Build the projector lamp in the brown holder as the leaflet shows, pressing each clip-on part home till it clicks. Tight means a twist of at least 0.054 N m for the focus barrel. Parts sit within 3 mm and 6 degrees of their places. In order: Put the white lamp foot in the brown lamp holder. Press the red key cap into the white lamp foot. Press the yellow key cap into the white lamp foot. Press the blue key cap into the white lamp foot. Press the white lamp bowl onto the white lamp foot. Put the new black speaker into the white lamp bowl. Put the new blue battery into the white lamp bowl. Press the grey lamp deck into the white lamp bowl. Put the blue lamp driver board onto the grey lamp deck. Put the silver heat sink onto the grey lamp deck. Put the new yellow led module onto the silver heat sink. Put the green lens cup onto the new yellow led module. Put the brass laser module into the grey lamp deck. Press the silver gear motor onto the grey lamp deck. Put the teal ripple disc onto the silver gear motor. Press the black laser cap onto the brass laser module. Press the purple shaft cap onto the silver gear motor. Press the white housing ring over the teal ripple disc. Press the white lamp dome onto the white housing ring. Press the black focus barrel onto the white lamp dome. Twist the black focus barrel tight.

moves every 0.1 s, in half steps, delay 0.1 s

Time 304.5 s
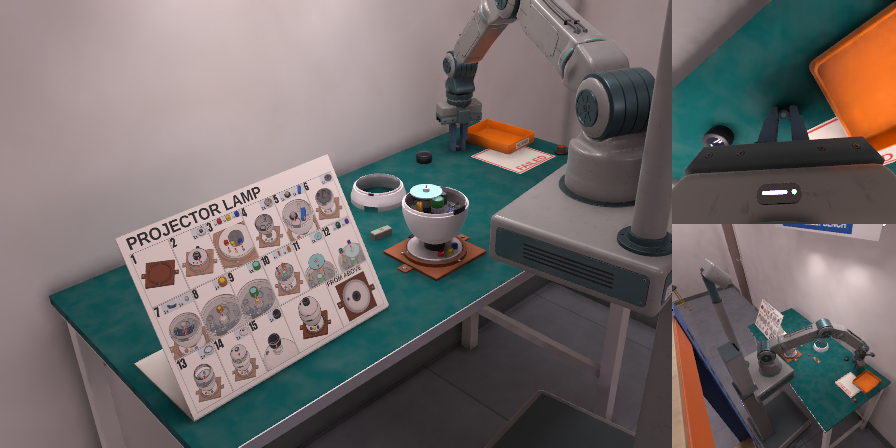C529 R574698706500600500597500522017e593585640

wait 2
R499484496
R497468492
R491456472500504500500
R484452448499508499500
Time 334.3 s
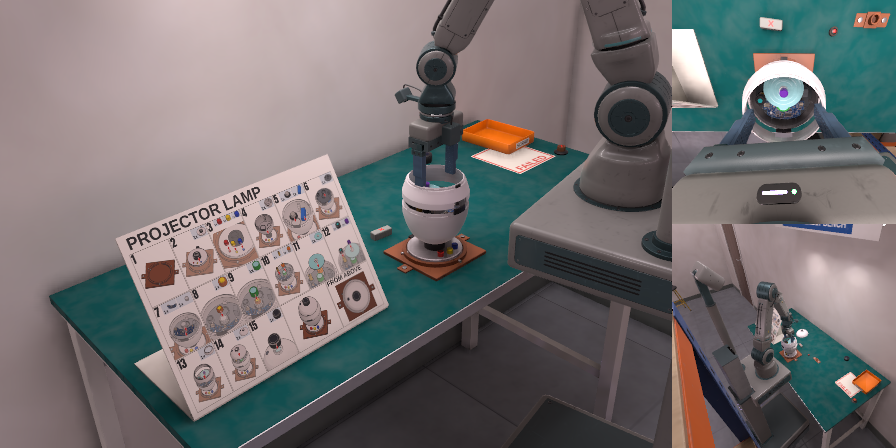C529 R542658574500600500569500572085e589526563

R499512501
R500510500
R501506499
R500502500
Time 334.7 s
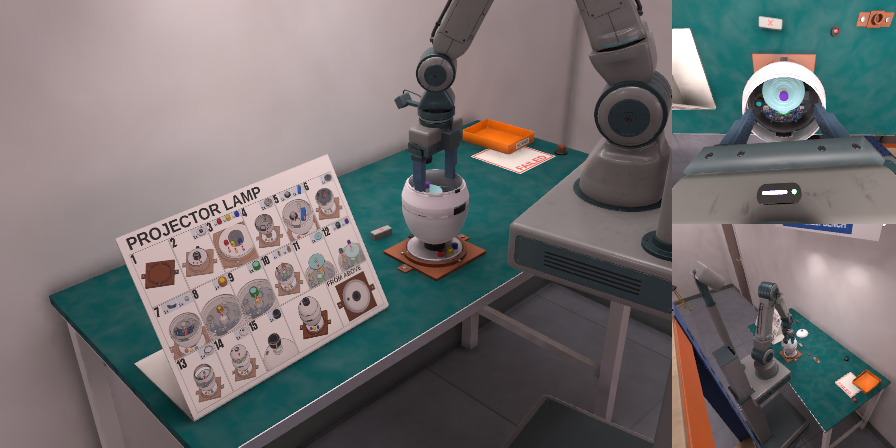C529 R542661575500600500569500572085e587527564

hold
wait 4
R500504500
R500508500
R500512500
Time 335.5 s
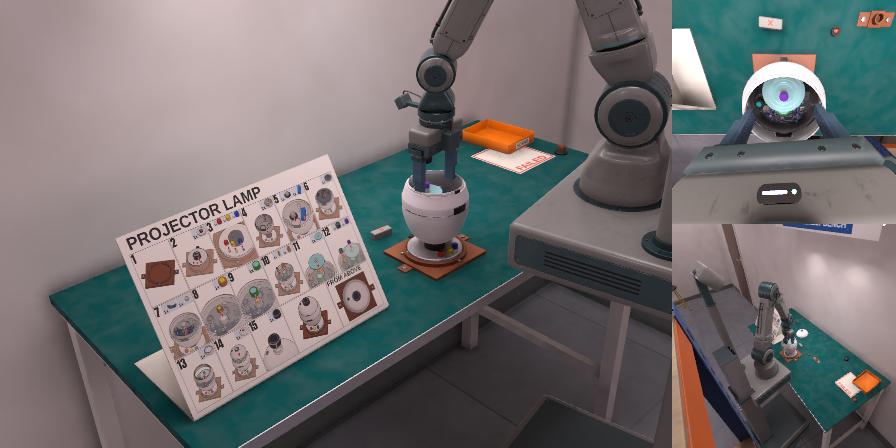C529 R542661575500600500569500572085e586527564

R501512501
R501516501
R501520501
R501522501
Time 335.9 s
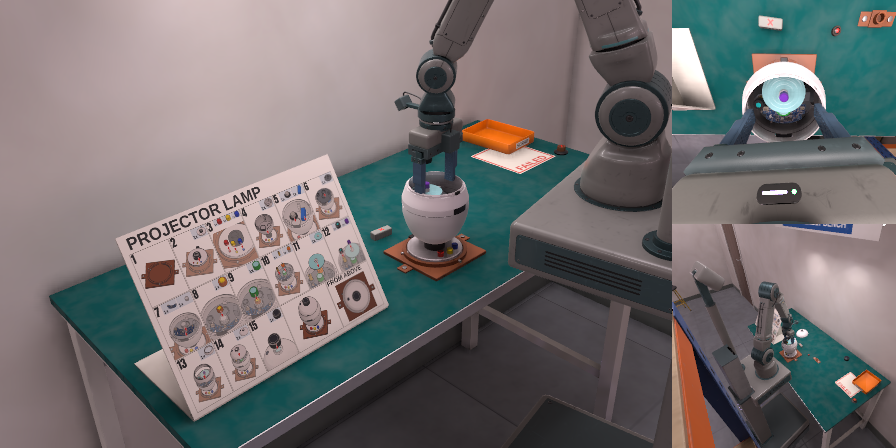C529 R542661574500600500569500572085e585528564

R501524501
hold
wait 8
R501518501
R501512501
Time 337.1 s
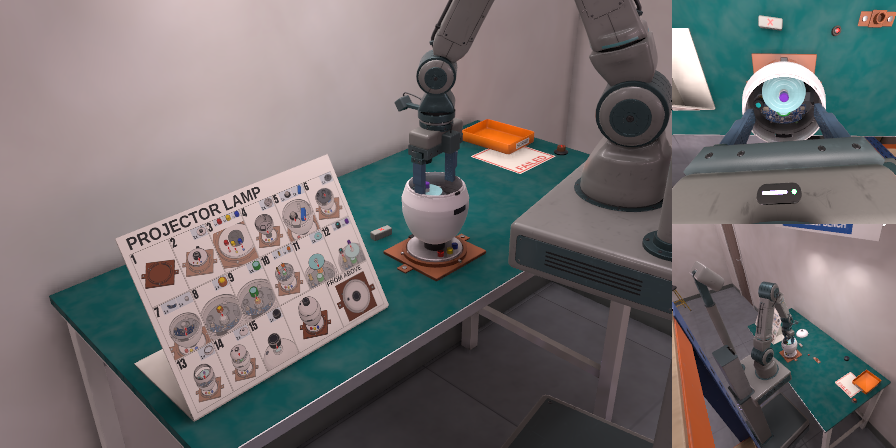C529 R542662575500600500569500572085e585528564

R501508501
R501504501
R501502501
R501500501
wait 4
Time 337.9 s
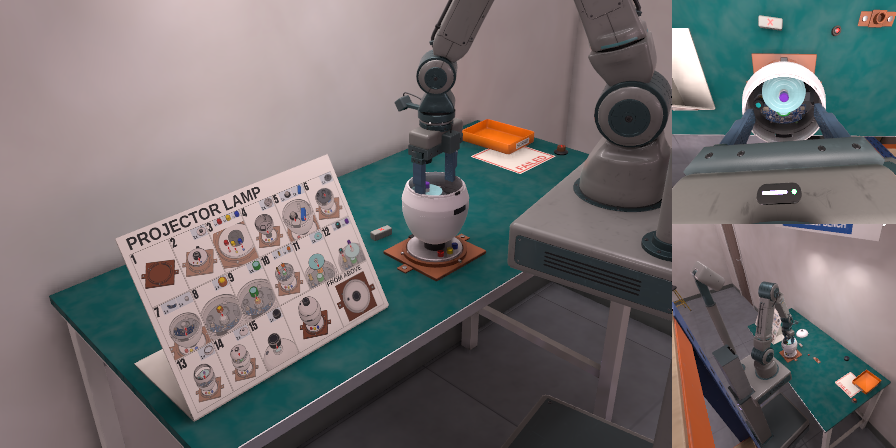C529 R542662575500600500569500572085e586527564

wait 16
R501500501500500500490
hold
hold
hold
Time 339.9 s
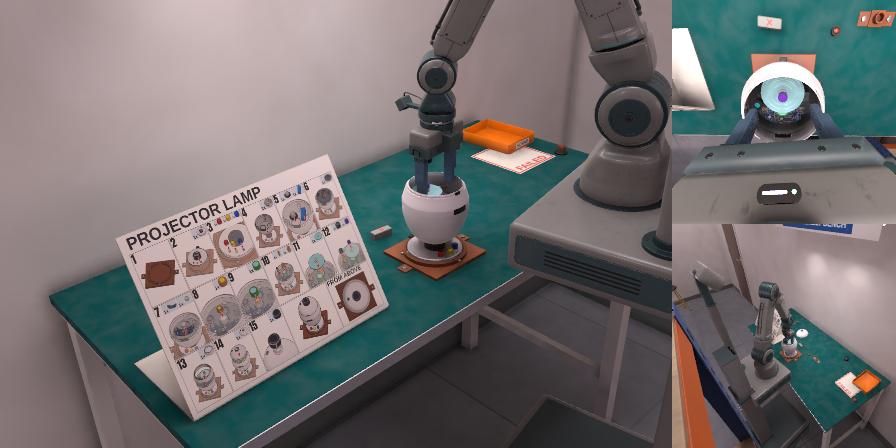C529 R542662575500600500569500572075e586527564

R500490500
R500474500
R490460501
R476452506500502500500
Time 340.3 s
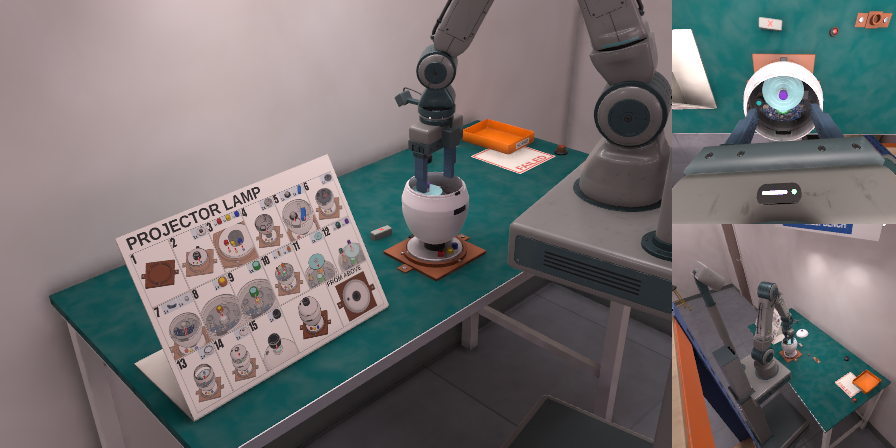C529 R541657575499600500569500572075e589526563

R449464515499506499500
R411484525499512499500
R386508533500514500473e425540537
R379524534500514500500
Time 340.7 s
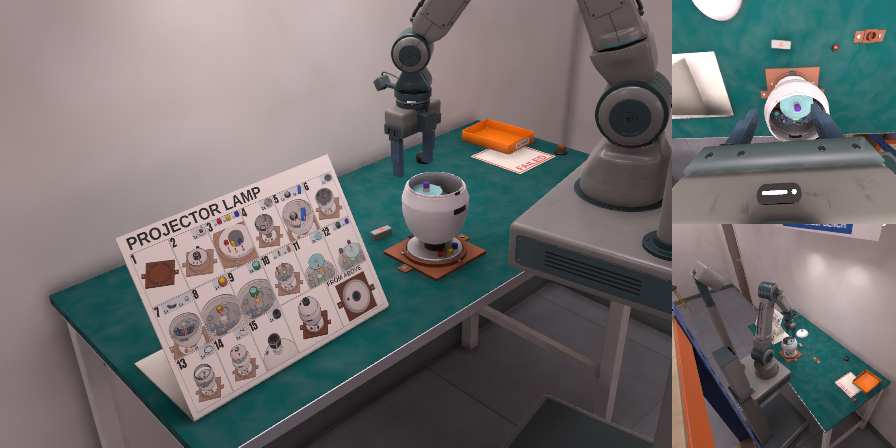C529 R521653580500600500575500566049e582529566

R384538534500514500500
R387550531500512500500
R388560533501512501500
R390564531501512501500
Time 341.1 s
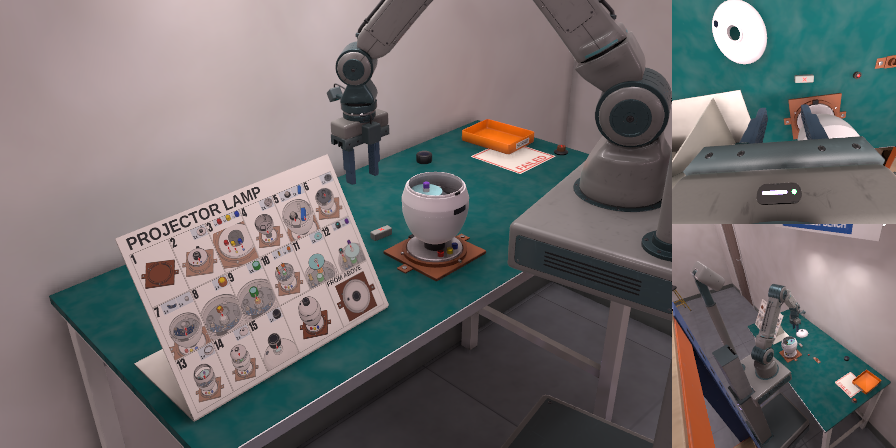C529 R500662586501600500580499560048e563544573

R397564530501512501500
R404564526500512503500
R418560524500510503500
R433552519501508501500
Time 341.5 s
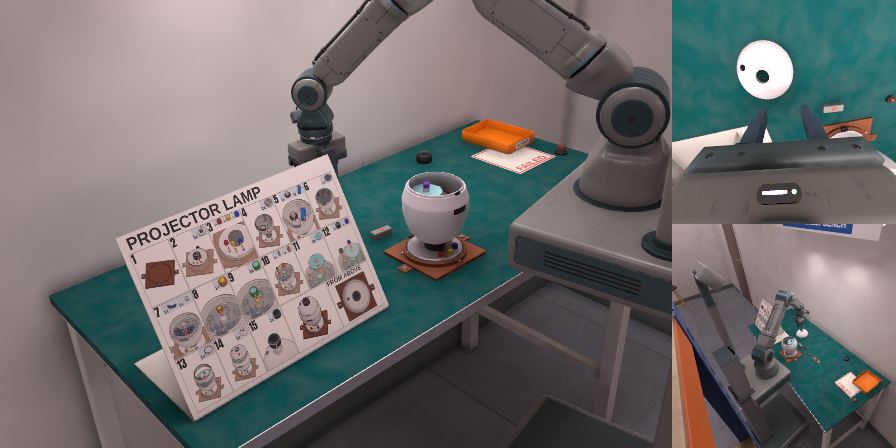C529 R480675592501600500585500553048e547562576

R450540514
R466530510500504503500
R480518508
hold
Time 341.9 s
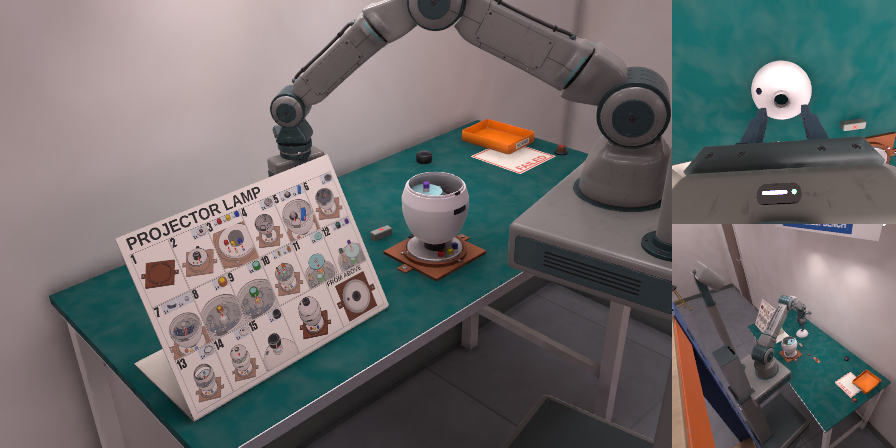C529 R472682595500600500587500550048e541572577

R497500500500500500500
hold
hold
R499516501500504500500
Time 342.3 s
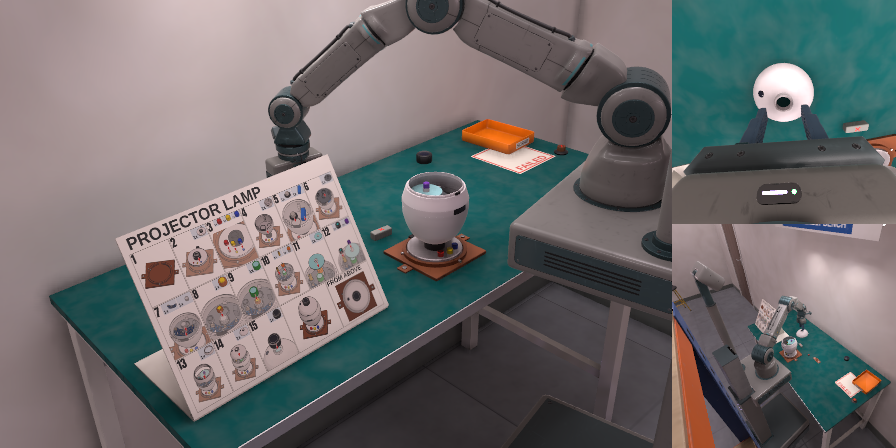C529 R472682595500600500587500550048e541573577

R498530504501506501500
R500534503
R500528500500502500500
R500522500
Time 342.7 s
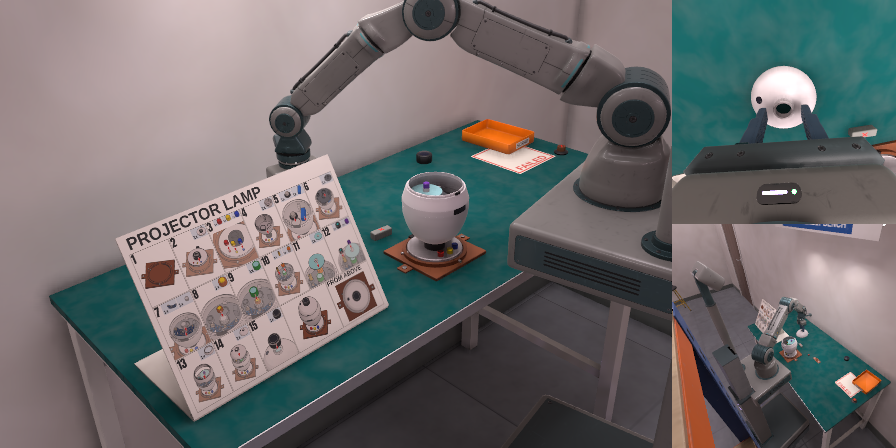C529 R472688595500600500588500547048e539576577

R500514500
R500506500
hold
hold
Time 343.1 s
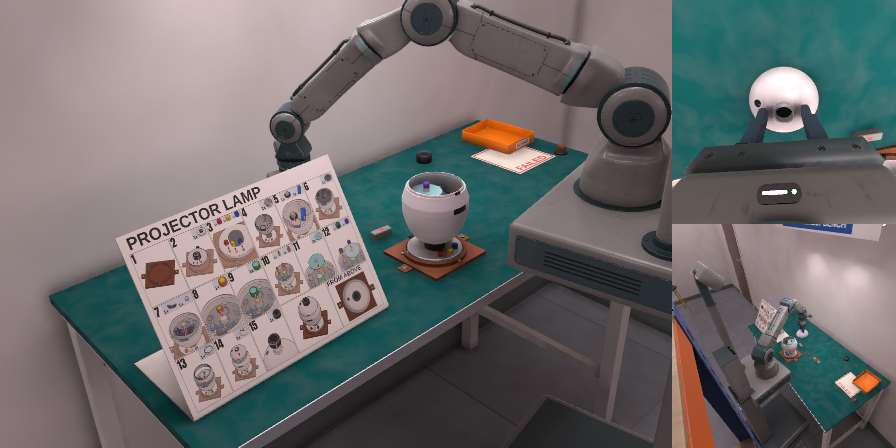C529 R472690595500600500588500547048e539578577

R500500500500500500460
R501500501500500500460
R501500501500500500463
hold
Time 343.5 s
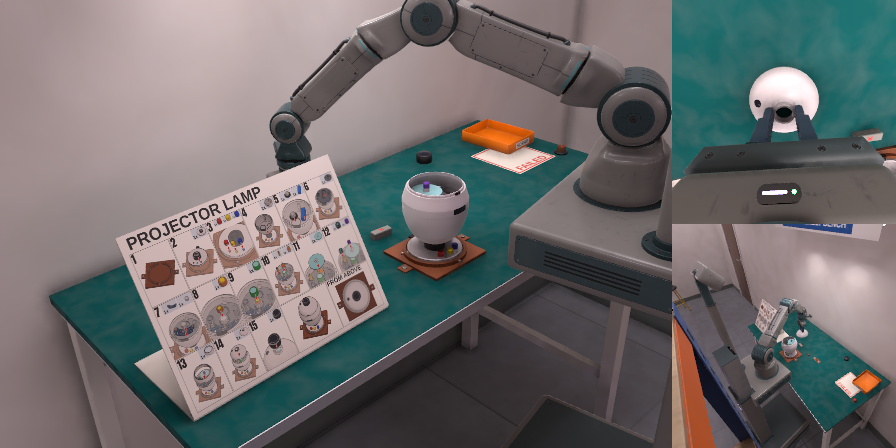C529 R472690595500600500588500547030e539578577

R500500500
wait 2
R501482499
R509462497500498500500
R524440494500496500500
R541426489500494500500
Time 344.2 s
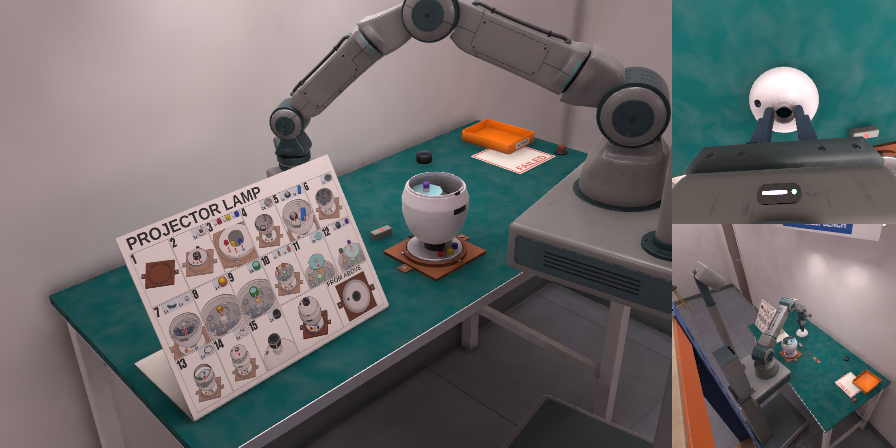C529 R473685595500600500588500548030e542572577

R563412482500490500500
R580404477500488500500
R591404475499486499500
R594406472500486497500
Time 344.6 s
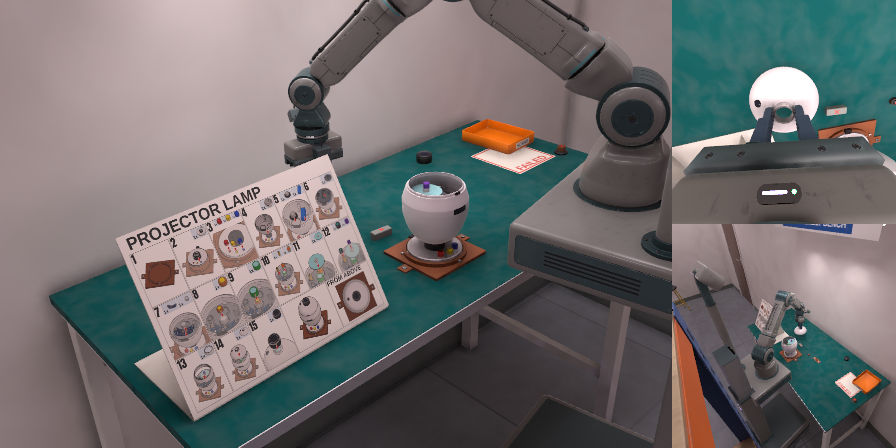C529 R487667591499600500584501554030e556550574

R596406471500484497500
R597408472499484499500
R606430470499484499500
R613456469499484499500
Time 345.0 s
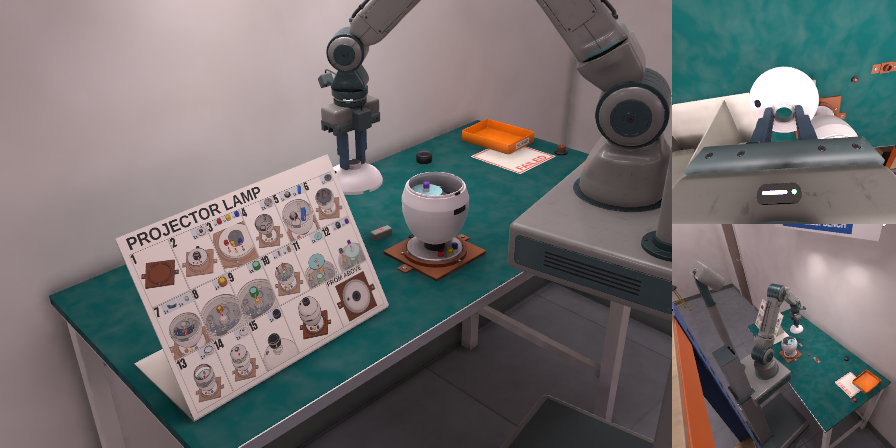C529 R507648585499600500577500563030e577533568

R614480464499482499500
R612496467499482499500
R597506472499484499500
R580510477500488497500
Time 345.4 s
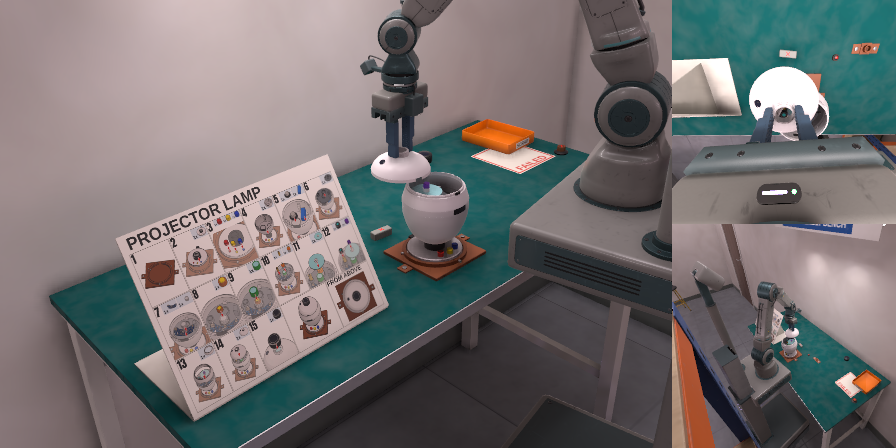C529 R531644578500600500569500573030e593524561

R556508484501492499500
R537506490500494500500
R520502495
R507500499
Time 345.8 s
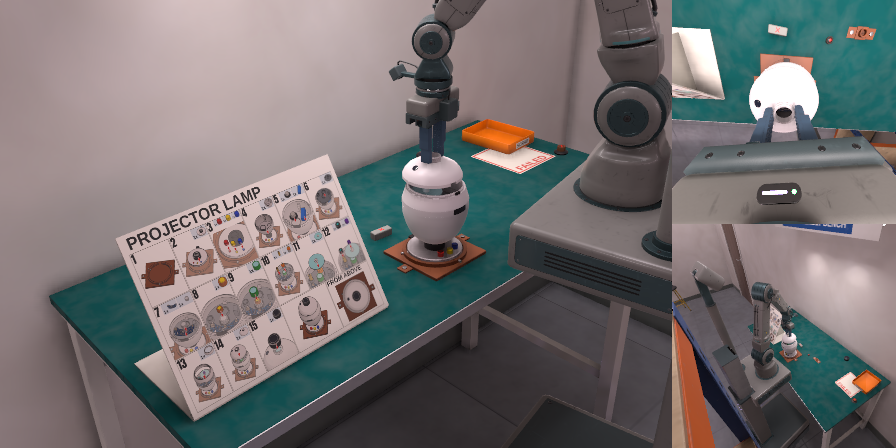C529 R542646575500600500564500577030e599522559

hold
hold
R500506500
R499512501499498499500
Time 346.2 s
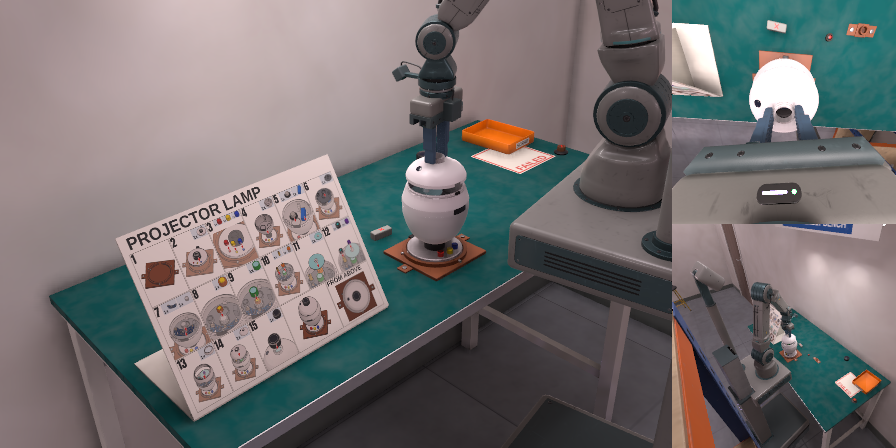C529 R542646575500600500564500577030e598523559

R499516501
R499514501
R501514499
R501512499
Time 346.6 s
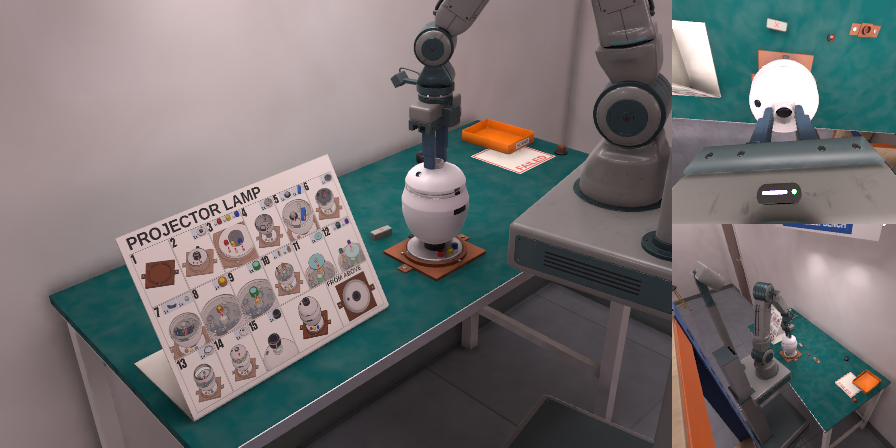C529 R542650575501600499564500577030e595524561

hold
hold
R500500500
R500498500
R500494500
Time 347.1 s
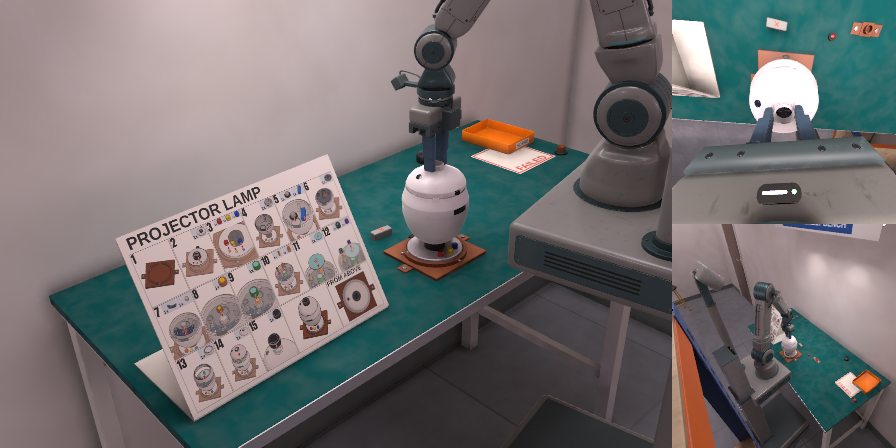C529 R542650575501600499564500577030e595524561

R500490500
R500486500
R500488500
hold
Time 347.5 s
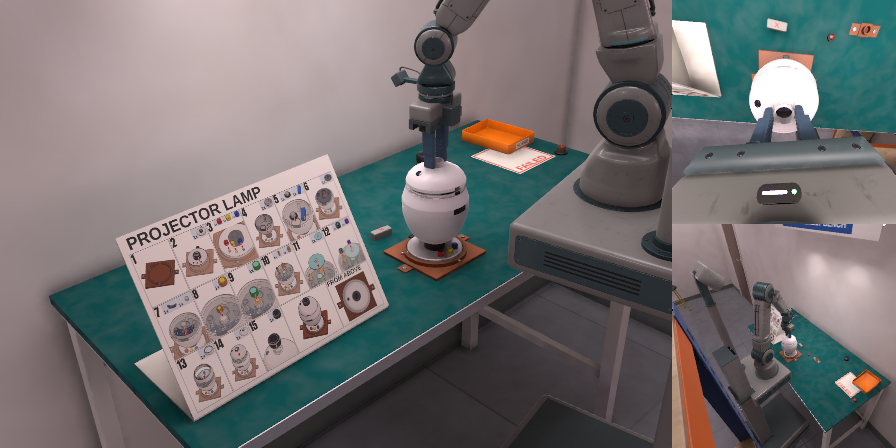C529 R542648575501600499564500577030e597523560

R500498500
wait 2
R500504500503500500500
R500508500504502502500
R500514500
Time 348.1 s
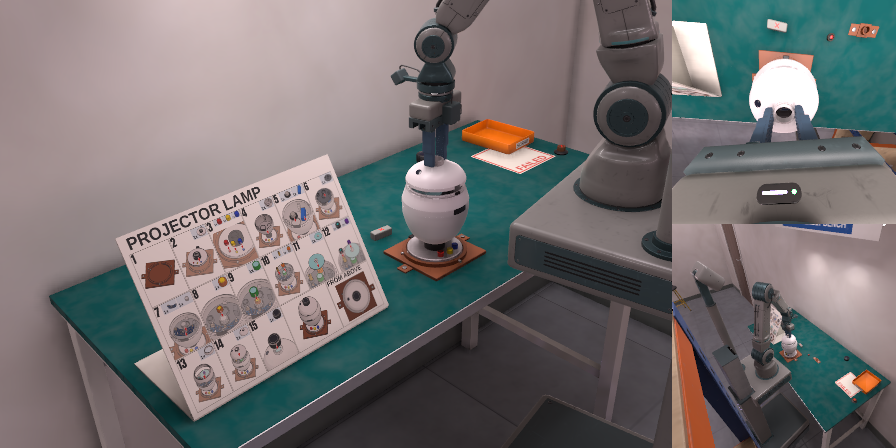C529 R542648575501600500564499577030e597523560

R501514501501500501500
R501510501
hold
hold
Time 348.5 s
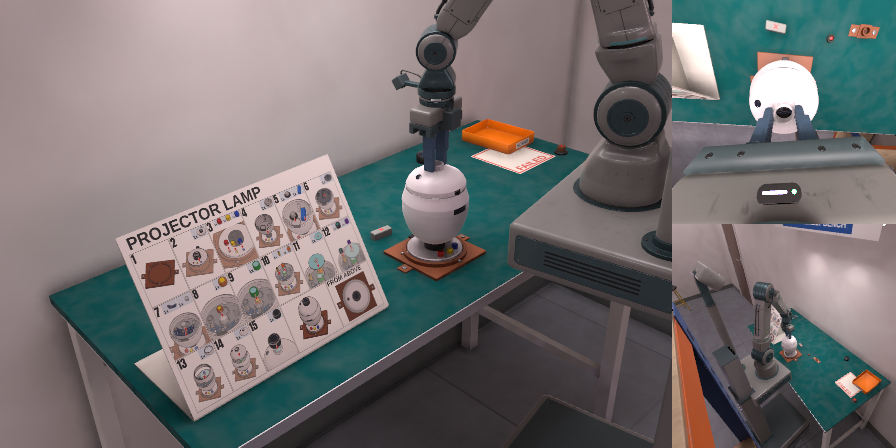C529 R542650575500600501564499577030e595523560

R500506500
R500510500
R500512500
R500516500
R501520499
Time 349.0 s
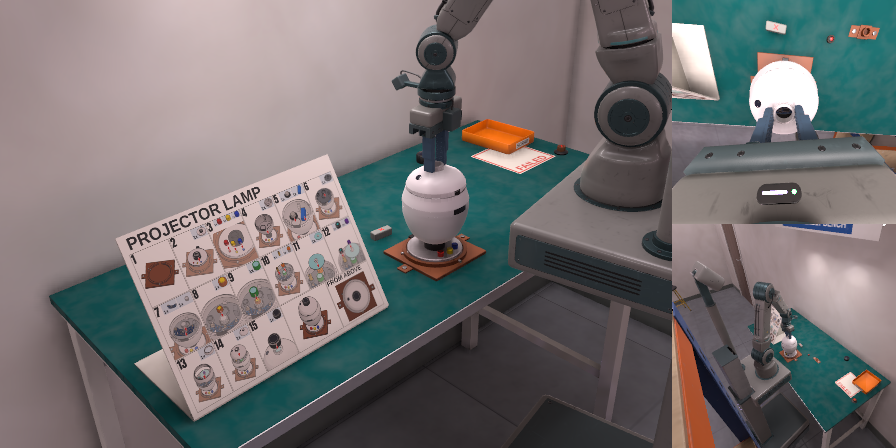C529 R541650575500600502564499577030e595524560

R501524499
R501526499
R501528499
hold
hold
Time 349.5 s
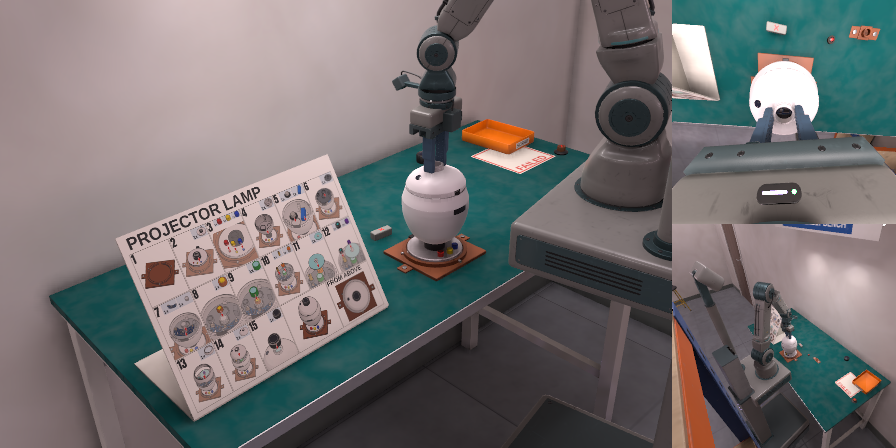C529 R541651575499600502564499577030e595524560

R503526500
hold
hold
R501530499
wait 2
R501522499
R501516499
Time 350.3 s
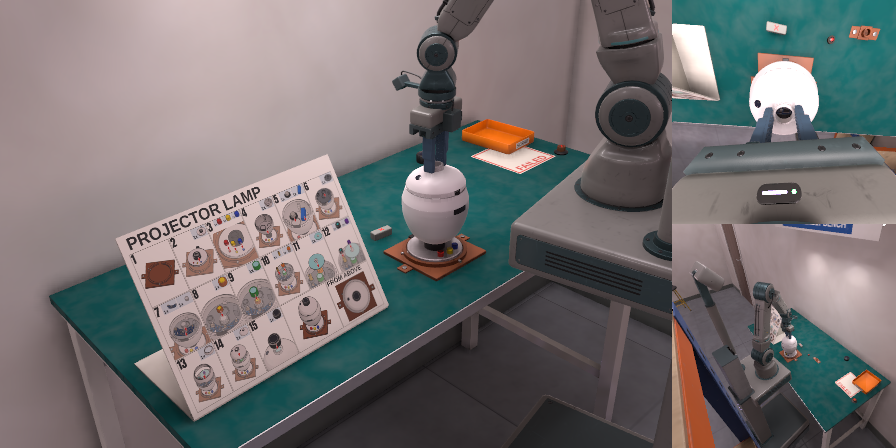C529 R541651575499600502564499577030e595524560

R501510499
R501506499
R501502499
hold
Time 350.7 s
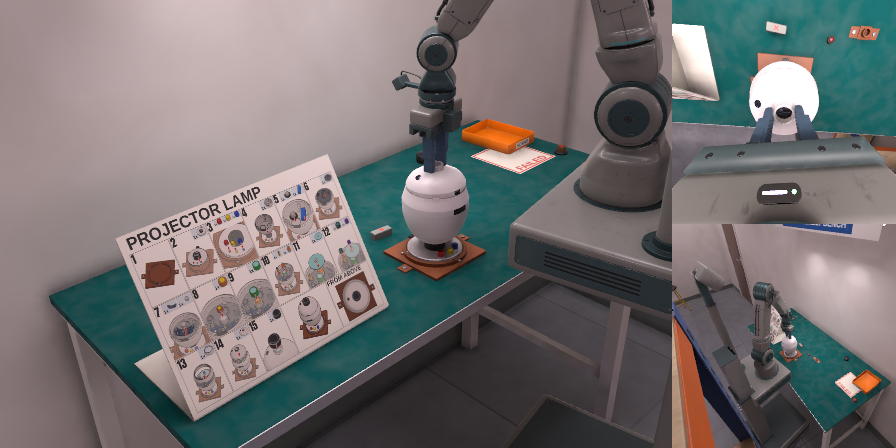C529 R541651575499600502564499577030e595524560

hold
R503498500500496500500
R503494500501492504500
R501494499501490504500
R500498500503492503500
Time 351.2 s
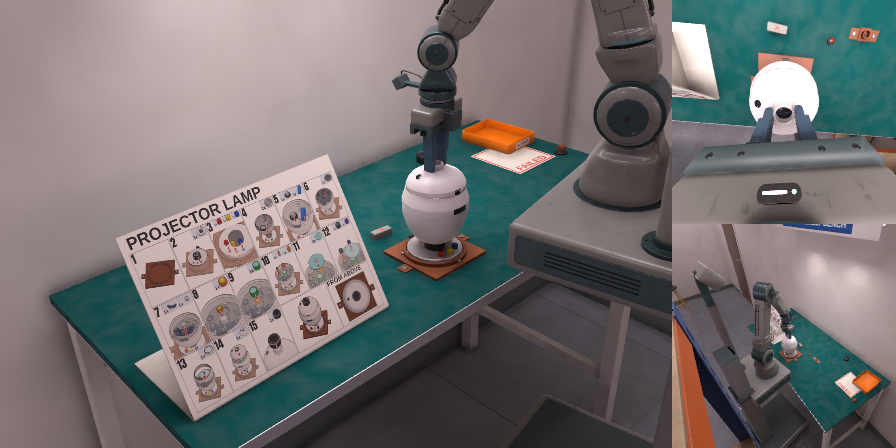C529 R542650575497600502561500579030e597523559

R499504501
R499506501
R500504500
hold
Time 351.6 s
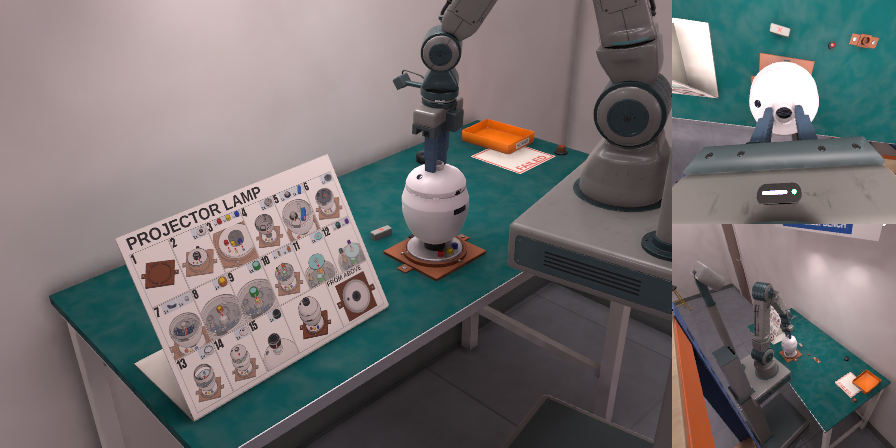C529 R542651575497600503559499581030e596523559

hold
R500504500
R500508500
R501510501
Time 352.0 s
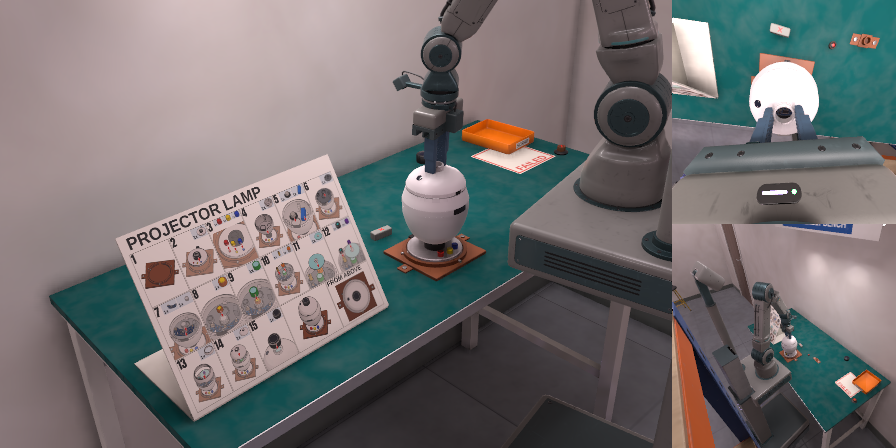C529 R542651575496600503559499581030e596523560

R501514501
R501516501
R500520500
R501522501
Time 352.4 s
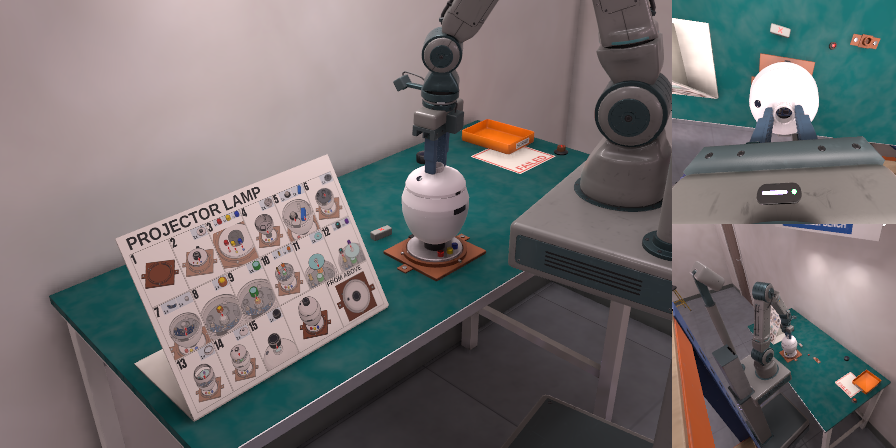C529 R542651575496600503559500581030e596523560

R501524501
hold
hold
R501518501
R501512501
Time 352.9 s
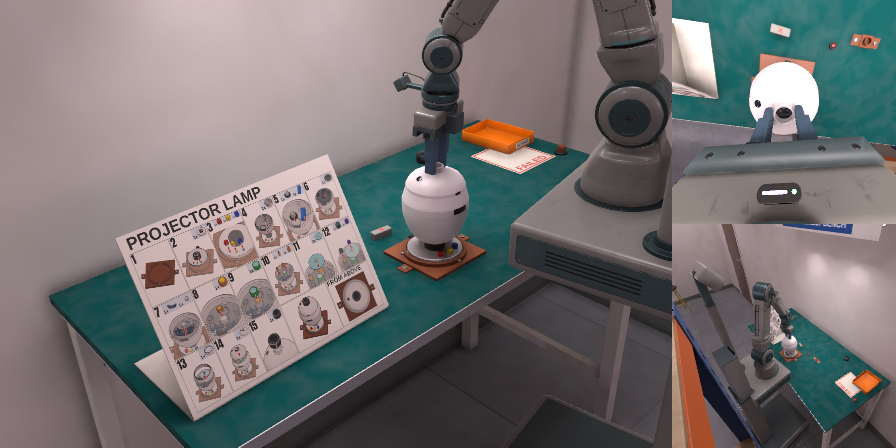C529 R542651575496600503559500581030e596523560

R501508501
R501504501
R500502500
hold
R501500501
hold
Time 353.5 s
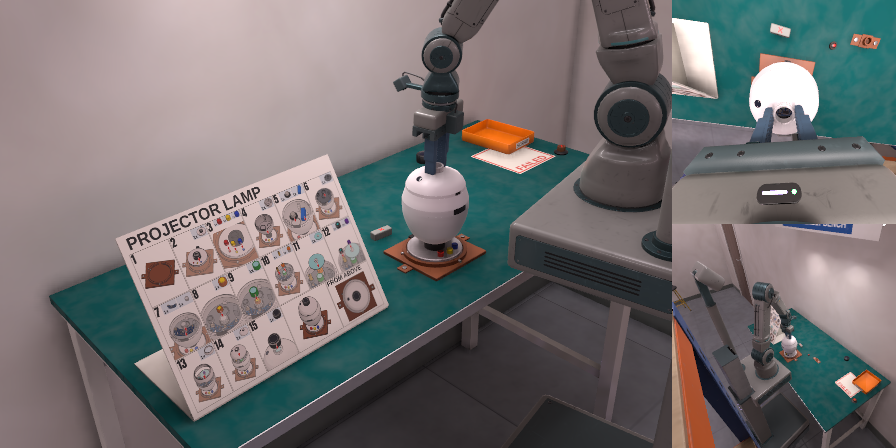C529 R542651575496600503559500581030e596523560

hold
R500500500500500500512
hold
hold
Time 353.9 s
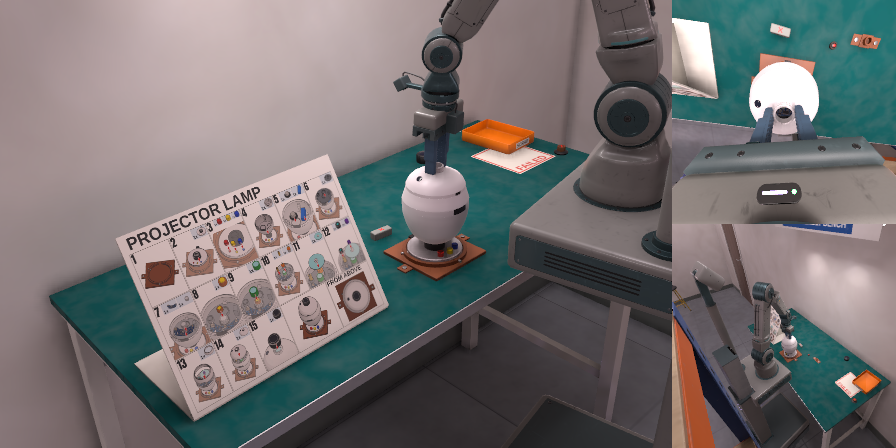C529 R542651575496600503559500581043e596523560

hold
R500492500
R500474500
R502460511
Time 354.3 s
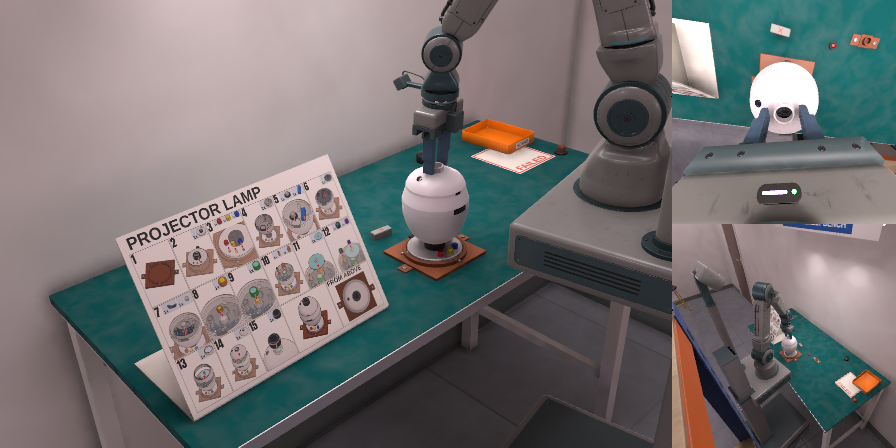C529 R542649575496600503559500581042e598523559

R503454530
R503466562499500499500
R506488601
R508510626499500499514
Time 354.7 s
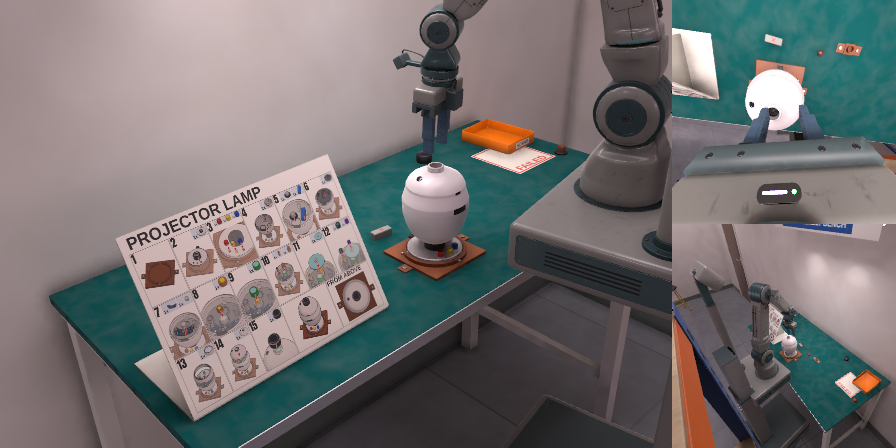C529 R542642587496600503559500581042e601522560

R508524632499500499500
R510534628
R510546625e464534585
R510554625501500499500e466542592
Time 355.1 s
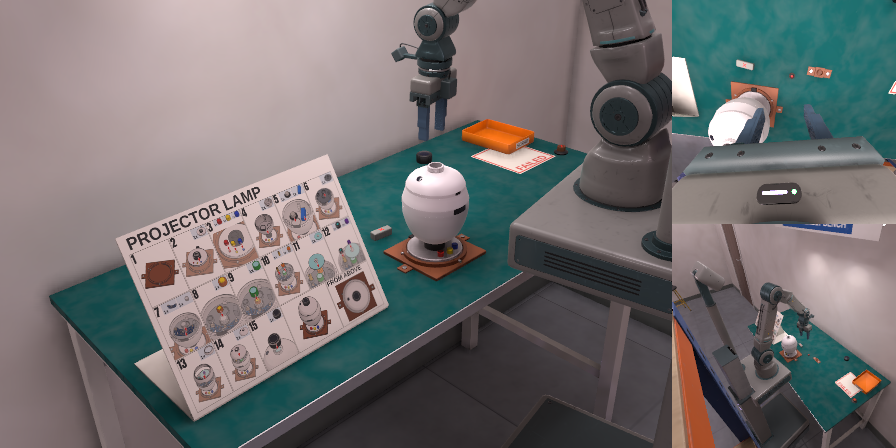C529 R544649614497600502559500581056e594527575

R508558623
R507556622501500499500
R510554622
R508554623499500499500
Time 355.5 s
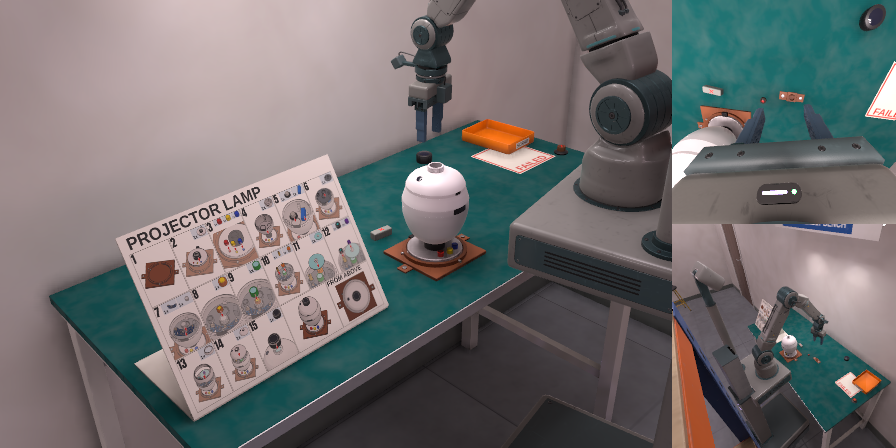C529 R547662643499600501559500581056e588538595

R508554623
R507556622
R507558619
R507560613501500499500
